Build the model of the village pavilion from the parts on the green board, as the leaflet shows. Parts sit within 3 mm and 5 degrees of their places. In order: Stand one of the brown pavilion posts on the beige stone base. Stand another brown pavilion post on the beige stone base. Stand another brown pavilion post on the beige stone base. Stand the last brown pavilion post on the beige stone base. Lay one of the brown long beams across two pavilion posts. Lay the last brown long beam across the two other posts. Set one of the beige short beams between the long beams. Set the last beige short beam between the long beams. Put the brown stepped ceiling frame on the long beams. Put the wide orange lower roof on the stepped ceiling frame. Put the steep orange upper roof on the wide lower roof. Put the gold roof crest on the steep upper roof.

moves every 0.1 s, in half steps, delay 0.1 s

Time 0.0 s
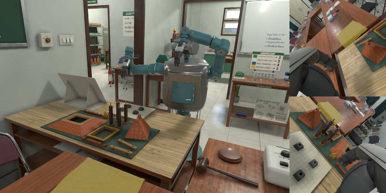C517 R467581645500600500468500405096t515488623i521606624m504606625e475582721 L560545574500600500532500595096t515512623i521394624m504394625e637518588

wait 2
R500502500e503496506 L500502500e501496499
Re505490509 Le504492499
Re507486513 Le504488499
R500502500e509482516 Le504486499
Re511478517 L499502499e506482500
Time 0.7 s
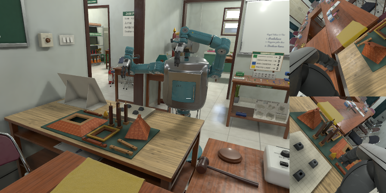C517 R467582645500600500468500405096t515488623i521606624m504606625e476580723 L560545574500600500532500595096t515512623i521394624m504394625e638517588

Re512476519 Le507478499
Re512472522 L500502500e507476499
Re513468523 Le507474499
Re513466523 Le506474500
Re512466522 Le506474500
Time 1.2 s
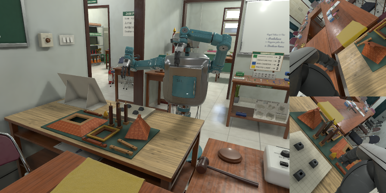C517 R467582645500600500468500405096t515488623i521606624m504606625e479573728 L560545574500600500532500595096t515512623i521394624m504394625e639511588

Re512468519 Le506476500
Re511468517 Le506476500
Re509468516 Le503476500
Re509466516 Le503474500
Re508466514 L500498500e503474500
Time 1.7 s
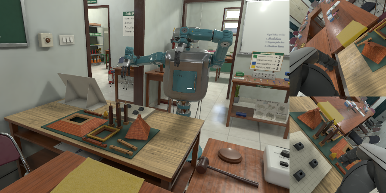C517 R467582645500600500468500405096t515488623i521606624m504606625e482564733 L560545574500600500532500595096t515512623i521394624m504394625e640504588

R500498500e507472513 Le503478500
Re504480507
Re504484507 L500500500e501488501
hold
hold
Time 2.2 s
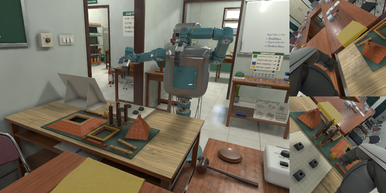C517 R467582645500600500468500405096t515488623i521606624m504606625e483557736 L560545574500600500532500595096t515512623i521394624m504394625e641499588

hold
R500498500
hold
hold
R500498500 L510516485501496507500t500499500i500501500m500501500
L522538465502492517500t500494501i500506501m500507500
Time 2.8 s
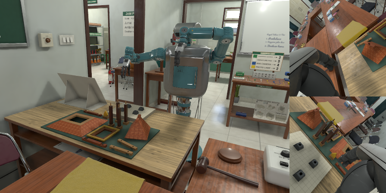C517 R467582645500600500468500405096t515488623i521606624m504606625e483557736 L560545574500600500532500595096t515512623i521394624m504394625e641498589

L534560446505490526500t500489501i500512501m500512500
L540576435505488531500t500485501i500514501m500512500
L543582429506486533500t500487500i500512500m500512500e583564469
L545584431507484534500t500488500i500511500m500512500
L545584431506484536500t500488500i500511500m500512500
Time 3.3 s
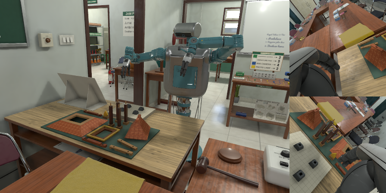C517 R467581645500600500468500405096t515488623i521606624m504606625e483557736 L568561560477597502522503598074t515497624i521410626m504407625e658511580

L543584429505484534500t500486500i500512500m500512500
L543582429505486534500t500488500i500512500m500512500
L543584429506486536500t500501500i500501500m500501500e562578505
L545584431506484536500t500494499i500505499m500503499
L542582433505484534500t500501500i500503500m500502500
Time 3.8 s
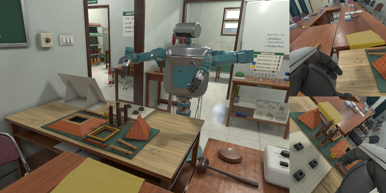C517 R467581645500600500468500405096t515488623i521606624m504606625e483557736 L578583541447585502507502600042t515481624i521425626m504424625e677533579

L536570445503488527500t500496500i500505500m500505500
L525550460502492520500t500497500m500504500
L513526476501494513500t500493499i500504499m500502499
Lt501484497i500510498m500504499
Lt500499500i500501500m500501500
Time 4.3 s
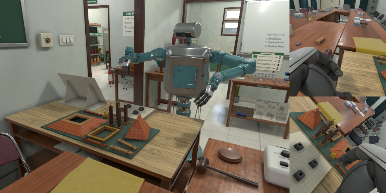C517 R467581645500600500468500405096t515488623i521606624m504606625e483557736 L586598529429571498497500600035t515478624i521429625m504427625e685548582

Lt500495499i500503499m500503500
Lt499508502i500494501m500499501 B500500499
B502498492
B506495480
B511491466
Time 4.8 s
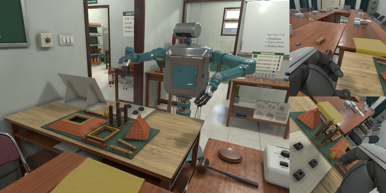C517 R467581646500600500467500406096t515488623i521606624m504606625e483557737 L585598529429570498498500600030t515475624i521430625m504429625e683548581

B515487453
B517484442
B519483435
B520482431
B521481429
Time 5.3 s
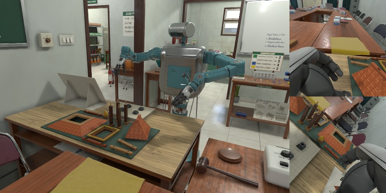C517 R452581668500600500450500413096t515488623i521606624m504606625e485557753 L545598530430570512517500599034t515478625i521429625m504428625e652548562

B520481431
B519482436
B516485444
B513488454
B510491466
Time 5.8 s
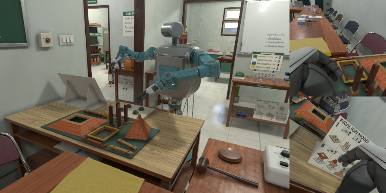C517 R439582700500600500430500429096t515488623i521606624m504606625e493557775 L494598543435571529541500591034t515478625i521429625m504428625e606548548

B506495480
hold
hold
hold
hold
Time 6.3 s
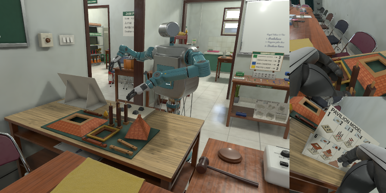C517 R437581709500600500425500434096t515488623i521606624m504606625e496557780 L482598549437570534547500588034t515478625i521429625m504428625e594548546

hold
hold
hold
L496518501
L490538504
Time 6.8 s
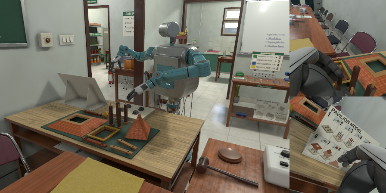C517 R437581709500600500425500434096t515488623i521606624m504606625e496557780 L482598549437570534547500588034t515478625i521429625m504428625e594548546

L486556505
L483564505t500496500i500502500m500503500
L480558508t500496499i500501500m500501500
L477544511t501494499i500502500m500501500
L477532513t500498500i500503500m500503500e471516510
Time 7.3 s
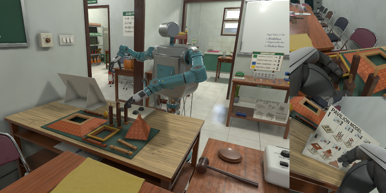C517 R437581709500600500425500434096t515488623i521606624m504606625e496557780 L478612550438571534547500588030t515475625i521430625m504430625e589558548

L481522512t500497500i500502500m500501500e476510509
L490512507m500501500e489508505
Lt500499500m500501500e497504503
Lt500502500i500501500
Lt500499500i500502500m500503500
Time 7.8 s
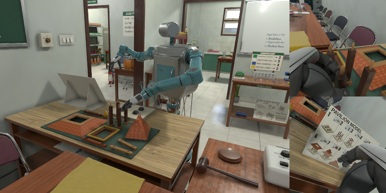C517 R437581709500600500425500434096t515488623i521606624m504606625e496557780 L474617553438570534547500588024t515471624i521432625m504431625e584561550

Lt500496500i500504500m500505500
Lt500496500i500504500m500505500
Lt500496500i500504500m500505500
Lt500496500i500504500m500505500
Lt500501500i500504500m500501500
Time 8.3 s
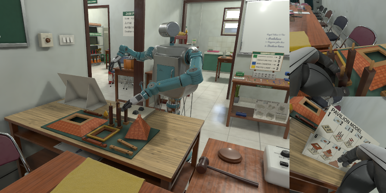C517 R437581709500600500425500434096t515488623i521606624m504606625e496557780 L474617552437570534547500588017t515469624i521437625m504437625e584561550

Li500503500
Lt500496499i500502499m500502499
L499498499t500494498i500500499
L499486499
L500472500t500495499i500501500
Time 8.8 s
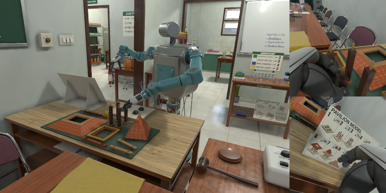C517 R437581709500600500425500434096t515488623i521606624m504606625e496557780 L474617552437570534547500588015t515469624i521439625m504439625e584561550

L501466501
L501466501
L500478500
hold
hold
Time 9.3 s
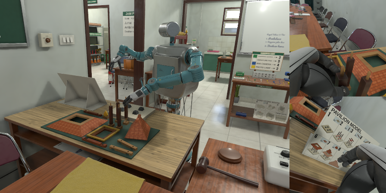C517 R437581709500600500425500434096t515488623i521606624m504606625e496557780 L474610552437570533547500588015t515468624i521438626m504438626e585557549

hold
L495496521
L490492548
L485488575e474508508
L480486593497500500500e463508513
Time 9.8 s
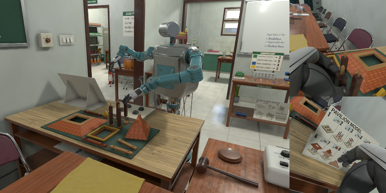C517 R437581709500600500425500434096t515488623i521606624m504606625e496557780 L473609559437570534547500588015t515468624i521438626m504438626e584557549

L478484603e454510518
L478482603e450512522
L478484603e445512527
L478484603e442512532
L478488603499502501500e439512538
